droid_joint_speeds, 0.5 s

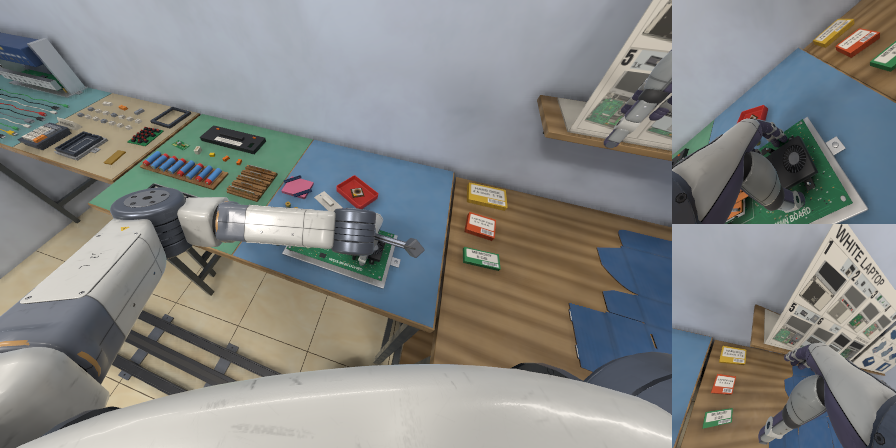R joints 138 82 -102 120 -106 114 -103, 410 -450 366, 0 0 -100, 62 -79 0, 96, tips 15 -12 123, 21 106 124, 4 106 125, -13 107 122, -28 104 102. L joints 69 10 -94 110 32 -82 79, 431 -114 41, -1 -1 -100, -91 42 0, 77, tips 14 0 124, 24 -92 125, 6 -92 125, -10 -42 59, -22 -40 54. Torso joints 682. Base. Head -5 54. Camera 123 -6 564, 59 -5 -81, -9 -100 0

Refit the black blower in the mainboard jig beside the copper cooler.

[0.00, 0.00, 0.00, 0.00, 0.00, 0.00, 0.00, 0.00, 0.000, 0.000, 0.000, 0.000, 0.000, 0.000, 0.000, 0.000, 0.000, 0.000, 0.000, 0.000, 0.000, 0.000, 0.000, 0.03, 0.00, 0.04, 0.03, 0.05, -0.05, -0.01, 0.22, 0.001, -0.002, 0.000, 0.000, 0.000, 0.000, 0.000, 0.000, 0.000, 0.000, 0.000, 0.006, -0.001, 0.000, 0.005, 0.000, 0.000, 0.000, 0.000, 0.00, 0.00]
